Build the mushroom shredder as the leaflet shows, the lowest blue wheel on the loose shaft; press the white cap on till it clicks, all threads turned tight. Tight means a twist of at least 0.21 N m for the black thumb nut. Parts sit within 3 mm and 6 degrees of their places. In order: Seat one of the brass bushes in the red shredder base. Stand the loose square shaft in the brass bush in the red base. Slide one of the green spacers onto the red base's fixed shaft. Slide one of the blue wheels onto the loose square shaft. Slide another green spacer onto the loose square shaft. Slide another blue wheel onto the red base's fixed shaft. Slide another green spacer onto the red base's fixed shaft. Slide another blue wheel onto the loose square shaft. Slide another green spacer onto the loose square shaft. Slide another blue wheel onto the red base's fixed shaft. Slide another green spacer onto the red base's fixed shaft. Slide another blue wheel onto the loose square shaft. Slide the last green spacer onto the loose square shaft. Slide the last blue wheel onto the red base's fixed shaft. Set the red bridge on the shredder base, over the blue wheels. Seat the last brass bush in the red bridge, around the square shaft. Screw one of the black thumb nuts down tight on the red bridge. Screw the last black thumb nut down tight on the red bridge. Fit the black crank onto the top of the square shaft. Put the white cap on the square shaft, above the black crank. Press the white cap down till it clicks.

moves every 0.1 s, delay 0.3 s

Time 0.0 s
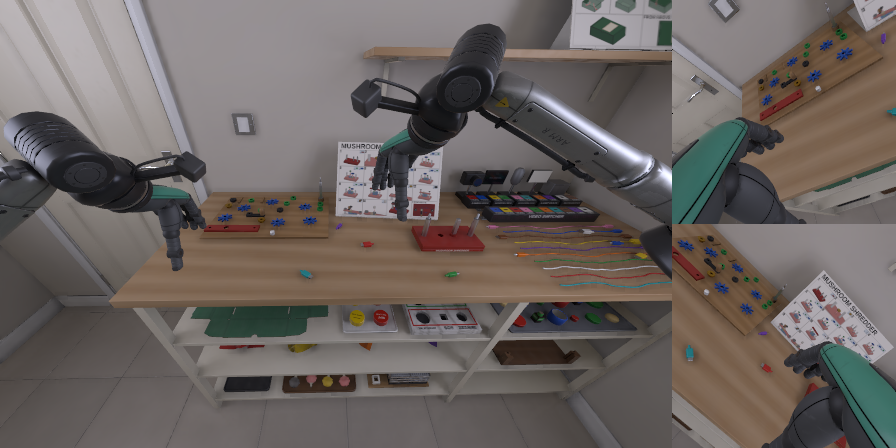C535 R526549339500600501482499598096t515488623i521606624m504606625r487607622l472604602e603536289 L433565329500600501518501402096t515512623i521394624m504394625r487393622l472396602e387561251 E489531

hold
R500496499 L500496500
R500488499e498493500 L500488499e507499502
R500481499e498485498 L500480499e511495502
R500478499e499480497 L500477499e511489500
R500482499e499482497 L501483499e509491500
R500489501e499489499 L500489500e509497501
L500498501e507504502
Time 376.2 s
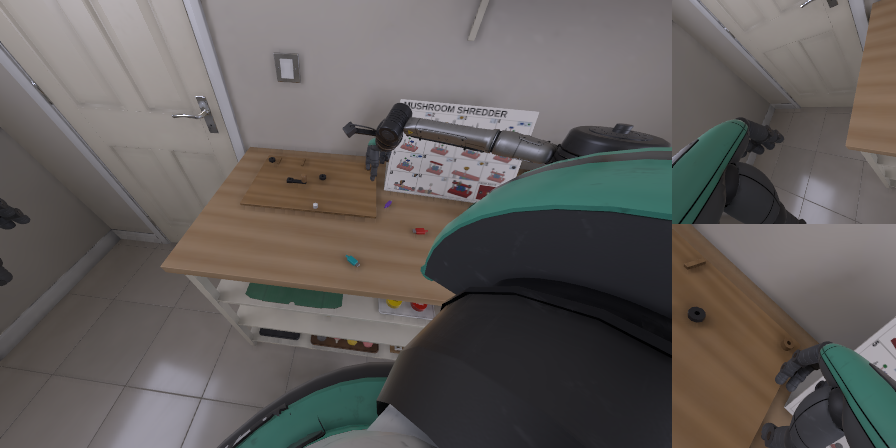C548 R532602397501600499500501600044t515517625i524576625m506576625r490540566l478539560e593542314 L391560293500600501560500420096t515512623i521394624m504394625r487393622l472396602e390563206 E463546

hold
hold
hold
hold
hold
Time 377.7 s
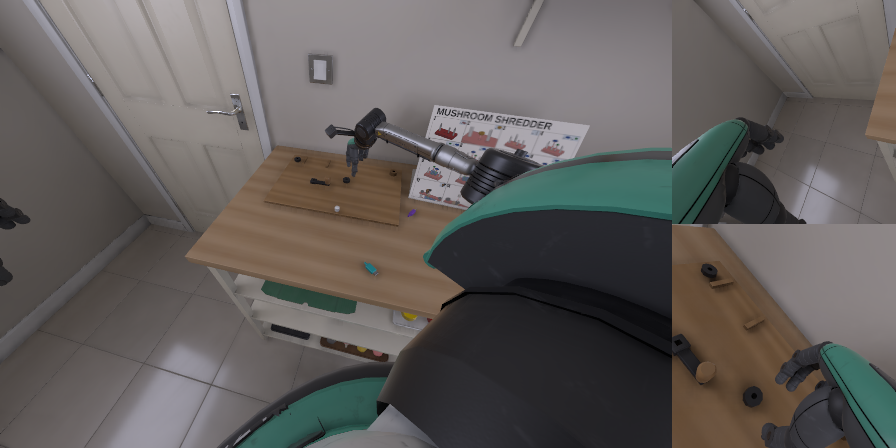C548 R517612417500600499488501599044t515517625i524576625m506576625r490540566l478539560e570557324 L391560293500600501560501420096t515512623i521394624m504394625r487393622l472396602e390563206 E463546

hold
hold
R500500499
R500502499
R500504499
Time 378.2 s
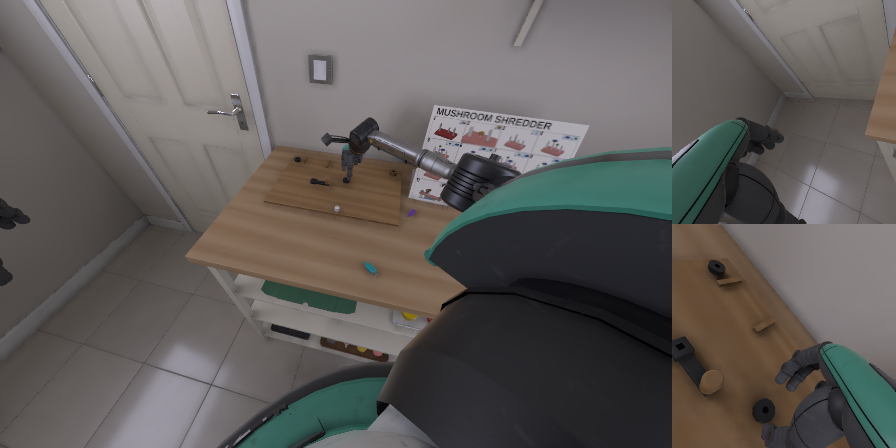C548 R515618420500600500487500599044t515517625i524576625m506576625r490540566l478539560e564559326 L391560293500600501560501420096t515512623i521394624m504394625r487393622l472396602e389563206 E463546

R500505498
R500505498
R500505499
R500505499
R500505499
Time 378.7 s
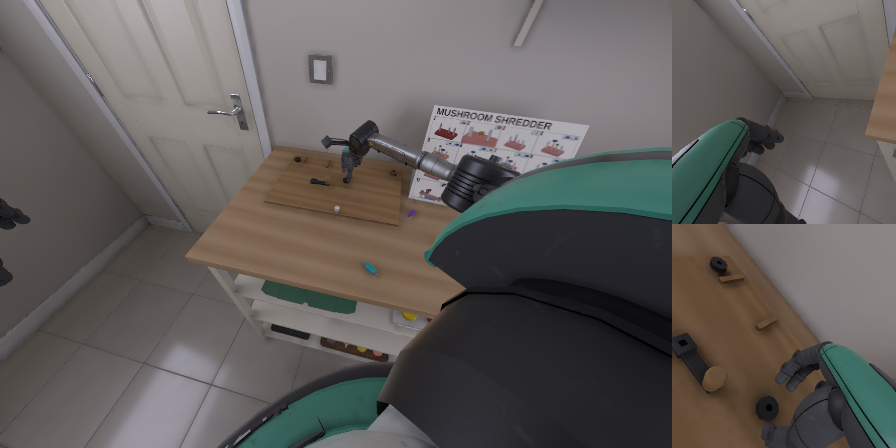C548 R515620419500600500487500599044t516517625i524576625m506576625r490540566l478539560e565560325 L391560293500600501560501420096t515512623i521394624m504394625r487393622l472396602e390563206 E463546

R501505499
R501505499
R500505500
R500506500
R500505500501500500500
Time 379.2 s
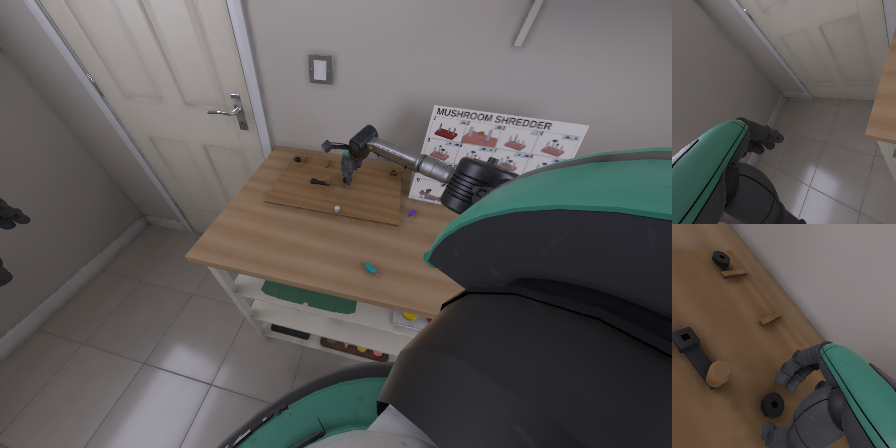C548 R515623419500600500487500599044t516517625i524576625m506576625r490540566l478539560e565561325 L391560293500600501560501420096t515512623i521394624m504394625r487393622l472396602e390563206 E463546

R500505500
R500500500
hold
hold
hold
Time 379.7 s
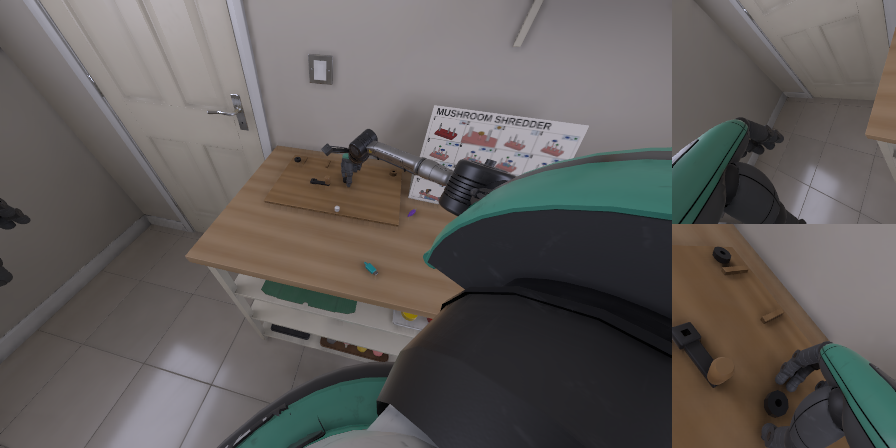C548 R515625419500600501487499599043t515517625i524576625m506576625r490540566l478539560e564561325 L391560293500600501560501420096t515512623i521394624m504394625r487393622l472396602e390563207 E463546

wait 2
Rt499501499
Rt500507499i500494500m500494500
R500500499t500512500i500489500m500489500
Ri500488500m500488500
Rt500510500i500489500m500489500
Rt499500500i500497500m500495500
Rt500501499m501500500
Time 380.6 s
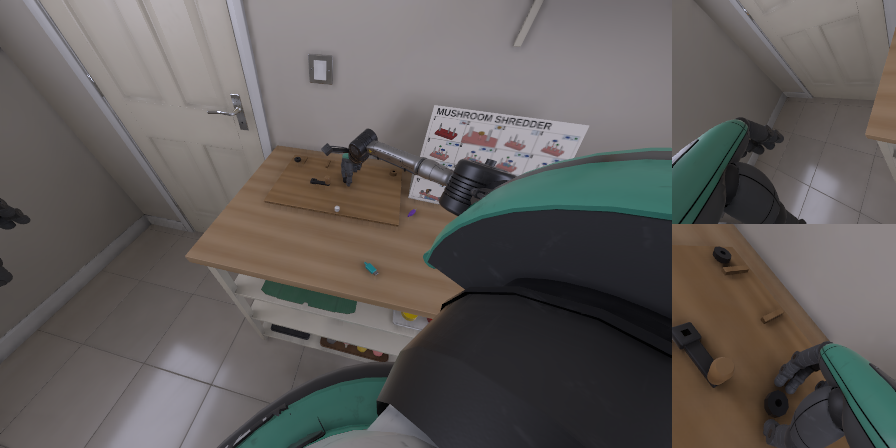C548 R515625419500600501487499599032t515523624i524571625m506570625r490540566l478539560e564561325 L391560293500600501560501420096t515512623i521394624m504394625r487393622l472396602e390563206 E463546

Rt501511497i499494498m500498498r500500499l501501498
Rt502520494i498491497m500494497r500500497
R500500500t503524493i498488496m499491496l501500497
Rt503522493r500500497l501500497
Ri498486496m500491496r500500497
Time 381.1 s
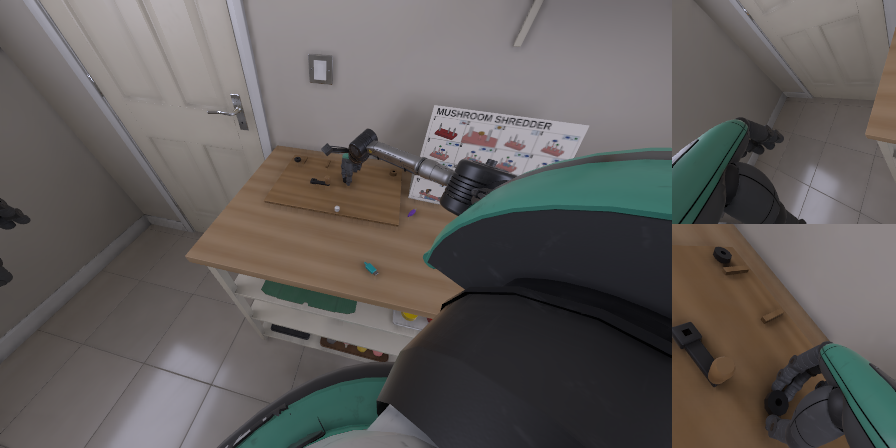C548 R515625419500600501487499599021t515527624i524564626m506562625r490540566l479539560e564561325 L391560293500600501560501420096t515512623i521394624m504394625r487393622l472396602e390563206 E463546

Rr500500497l500500498
Rm500492497r500500497l500500498
R500500500
Rt503521493r500501497l500501498
R500492500t503518494i497488496m499493497l500501498
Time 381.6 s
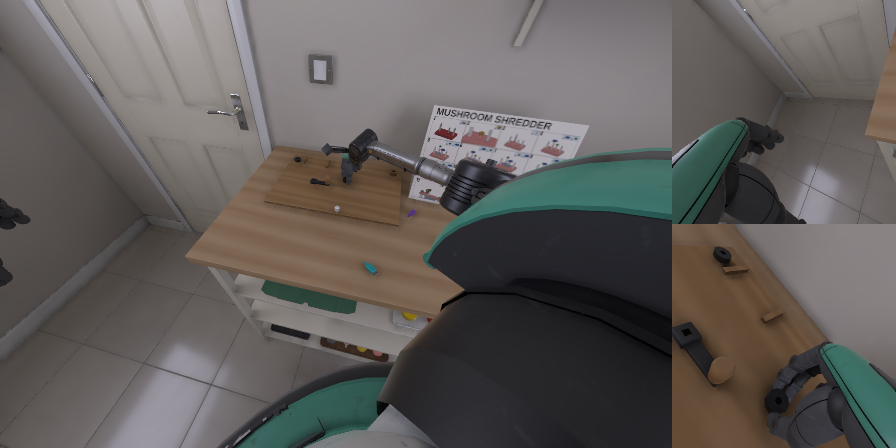C548 R515625419500600501487499599018t515529624i525564626m507561624r490540561l479539555e564561325 L391560293500600501560501420096t515512623i521394624m504394625r487393622l472396602e390563206 E463546

R499479499l500501498
R496468491499497500500r500501499
R489466478499492500500r500501499l500501499
R484470467500488500500t503519494i498487496r500501499
R481477460500486500500t503522493i498486495m500493497r500501499
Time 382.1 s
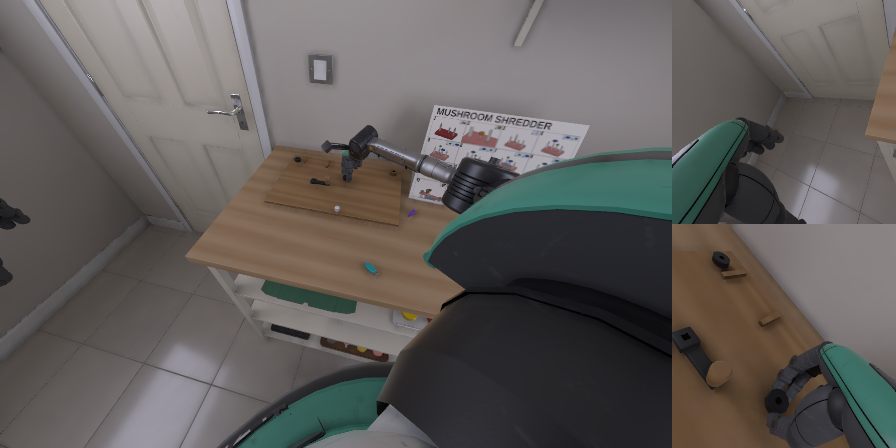C548 R515621419500600501487499599018t515529624i524565626m506561624r490541557l478540552e566560325 L391560293500600501560500420096t515512623i521394624m504394625r487393622l472396602e390563206 E463546

R479481457499485500500r499501499
R478482456499485500500r499501499
R477482456499485500500
R478482455499485500500
R478482455499484500500
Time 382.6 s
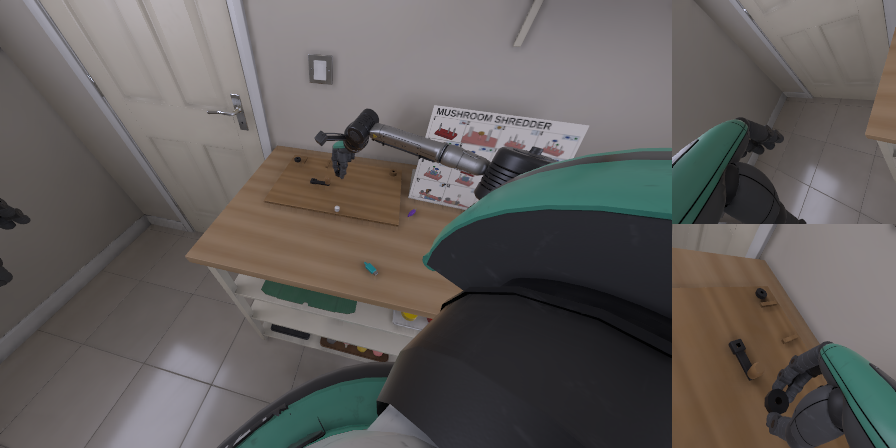C548 R506606401500600500466500594018t515529624i523565626m506561624r490542556l478541551e578554322 L391560293500600501560501420096t515512623i521394624m504394625r487393622l472396602e389563206 E463546

R478482456499484500500
R478482456500485500500
R478482456500485501500
R480484461499486501500
R484487468499489500500
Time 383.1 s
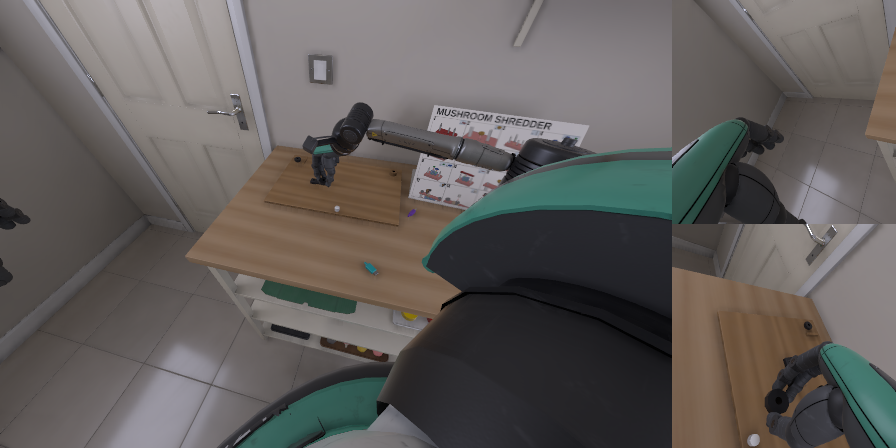C548 R494597377501600500441500581018t515529624i523565626m506561624r490543556l478542551e584549320 L391560293500600501560500420096t515512623i521394624m504394625r487393622l472396602e390563206 E463546

R489492479499493500500
R495496491
hold
hold
hold
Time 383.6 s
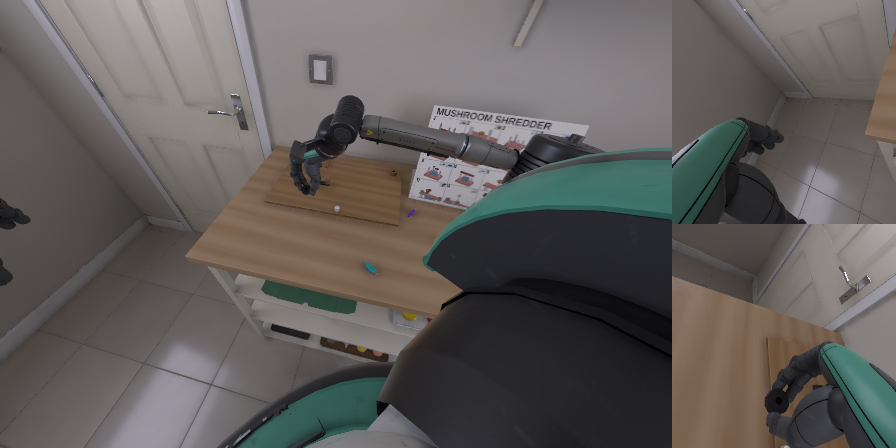C548 R485589359500600500425500566018t515529624i523565626m506561624r490543556l478542551e584548320 L391560293500600501560501420096t515512623i521394624m504394625r487393622l472396602e390563206 E463546

B498497494
B493490480
B486482462
B480475448
Rt502521493 B478472441
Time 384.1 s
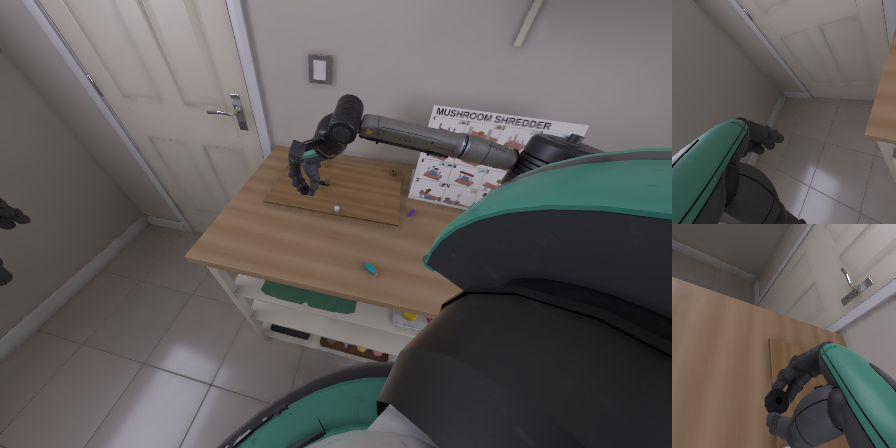C548 R484589358500600500425500566018t515529624i523565626m506561624r490543556l478542551e585548320 L391560293500600501560500420096t515512623i521394624m504394625r487393622l472396602e390563206 E463546

B479473444
B483478454
B489486471
B496494487
B499494488
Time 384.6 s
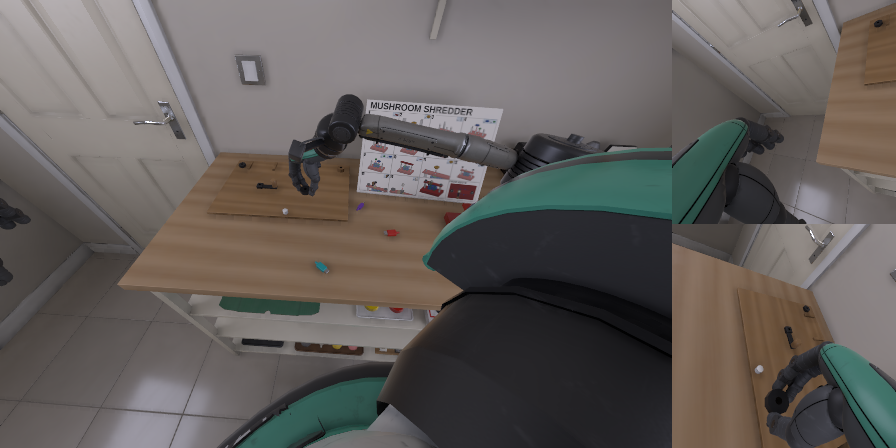C548 R484589358500600500425500566018t515529624i523565626m506561624r490543556l478542551e583548319 L391560293500600500560501420096t515512623i521394624m504394625r487393622l472396602e388563206 E463546

B499486475
B497475459
B495465447
B493459437
B493456431
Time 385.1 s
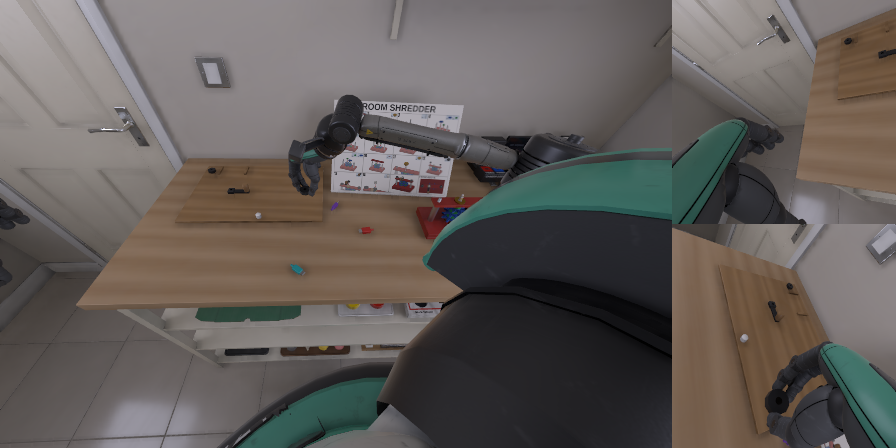C548 R485589358501600500425501566018t515529624i523565625m506561624r490543556l478542551e587548321 L391561293501600501560500420096t515512623i521394624m504394625r487393622l472396602e392563207 E463546

B493456430
B493459433
B494463439
B495469448
B497476461
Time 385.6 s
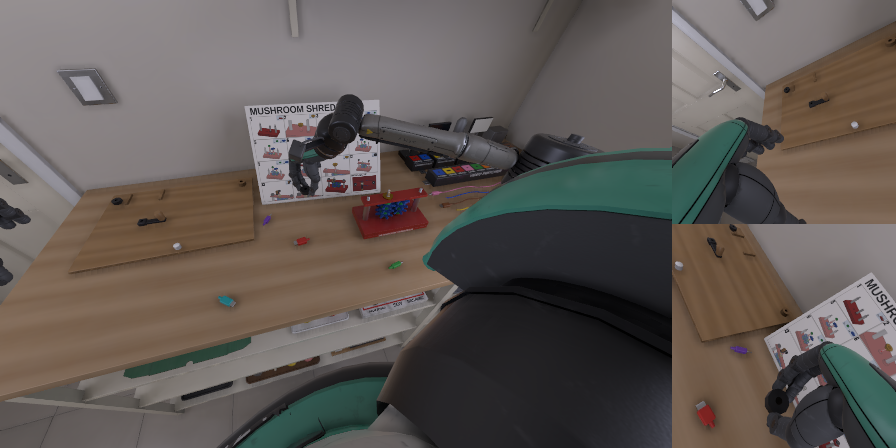C548 R484589358500600500425500566018t515529624i523565625m506561624r490543556l478542551e584547319 L391560293500600500560500420096t515512623i521394624m504394625r487393622l472396602e389563206 E463546

B498485476
hold
hold
hold
hold
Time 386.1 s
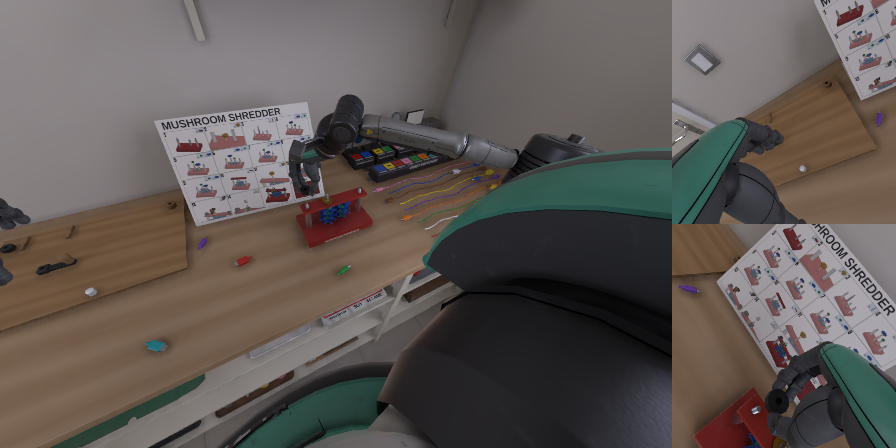C548 R484589358499600499425500566018t515529624i523565625m506561624r490543556l478542551e583547319 L391560293499600500560501420096t515512623i521394624m504394625r487393622l472396602e388563206 E463546

hold
Rt502521493m500494498
hold
hold
hold
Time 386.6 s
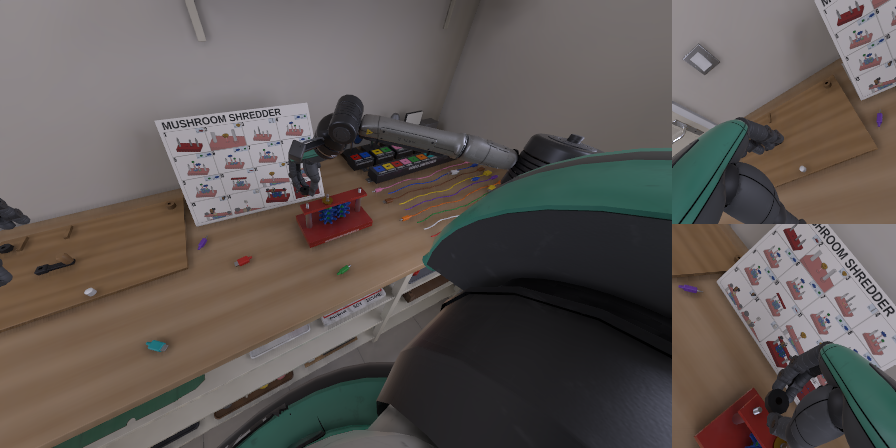C548 R484589358500600500425500566018t515529624i523565625m506561624r490543556l478542551e585548320 L391560293500600501560500420096t515512623i521394624m504394625r487393622l472396602e390563206 E463546

hold
R500497500
R500495501500499500500
R500501501
R499508500
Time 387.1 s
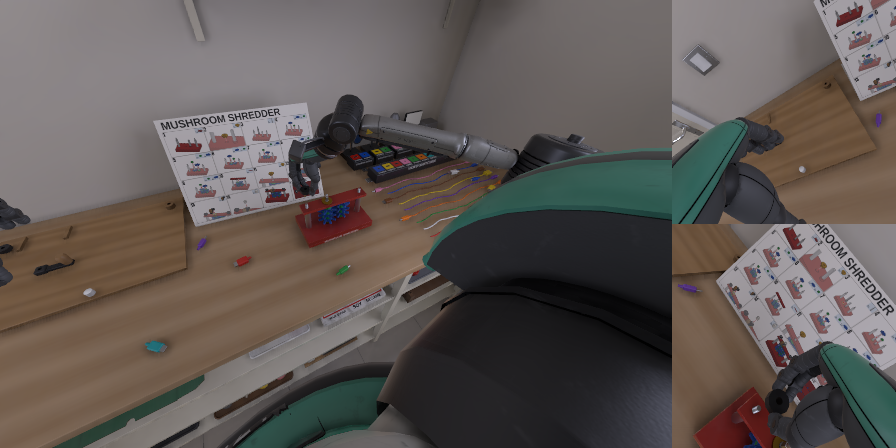C548 R484589358500600500425500566018t514529624i523565625m506561625r490543556l478542551e585548320 L391560293500600501560501420096t515512623i521394624m504394625r487393622l472396602e390563206 E463546

R499507499
hold
hold
R501500500
Ri499487496m500491496
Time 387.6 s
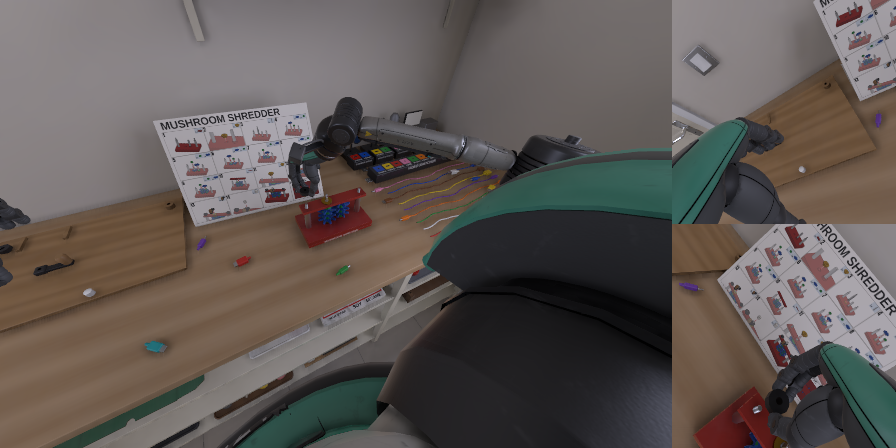C548 R484590358500600500424500565018t514529624i523565625m506561625r490543556l478542551e584548320 L391560293500600501560501420096t515512623i521394624m504394625r487393622l472396602e390563206 E463546

R500502500
R500504500
R500505500
R500505500t502515496i498491498m500495498
R500506499
R500506499
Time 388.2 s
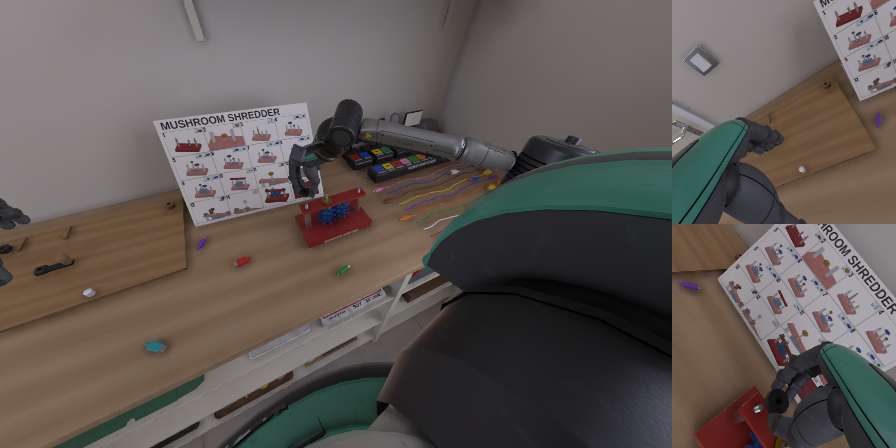C548 R484591358500600500424500565018t514529624i525564625m506561625r490543556l478542551e584548320 L391560293500600501560501420096t515512623i521394624m504394625r487393622l472396602e390563206 E463546

R500505500i498490497
R500504500
R500505500
R500505500
R500505500
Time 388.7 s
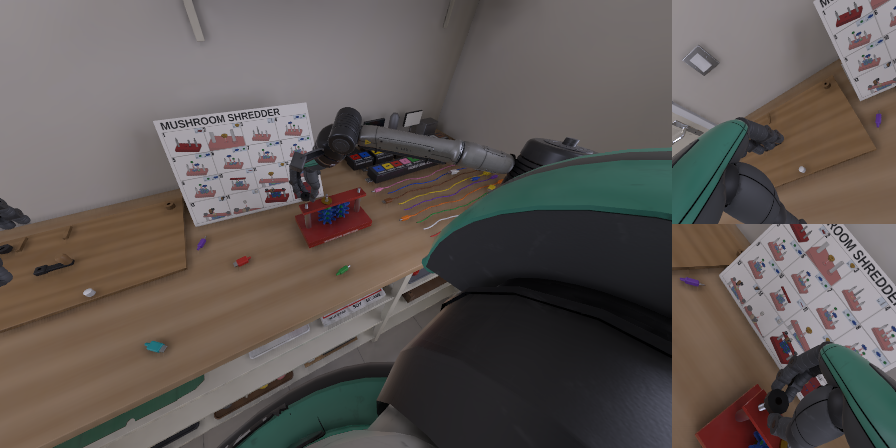C548 R484594358500600500424500565019t514529624i525564626m506561625r490543556l478542551e584549320 L391560293500600501560501420096t515512623i521394624m504394625r487393622l472396602e390563206 E463546

R500505500
R500505500
R500505500
R500505500
R500506500
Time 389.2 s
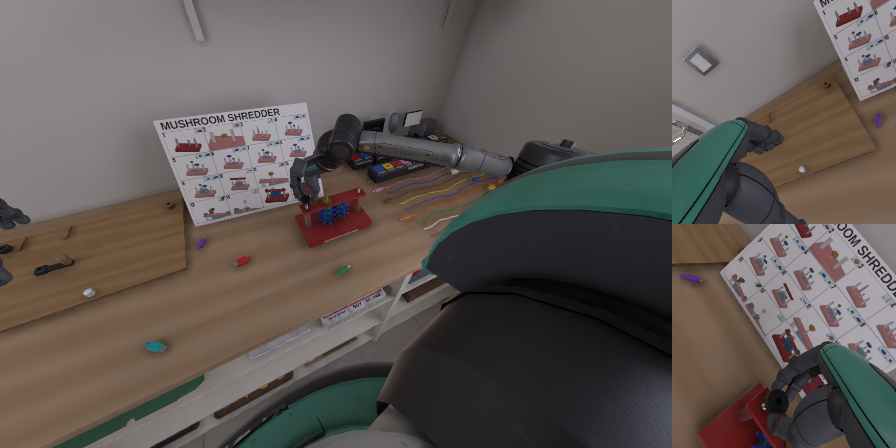C548 R484597358500600500424500565019t514529624i524564626m506561625r490543556l478542551e584550319 L391560293500600501560501420096t515512623i521394624m504394625r487393622l472396602e390563206 E463546

R501506500501501500500
R501505500
R500505500500500500500
R500505500t503517495i498489497m500494497
R501499500500500500500
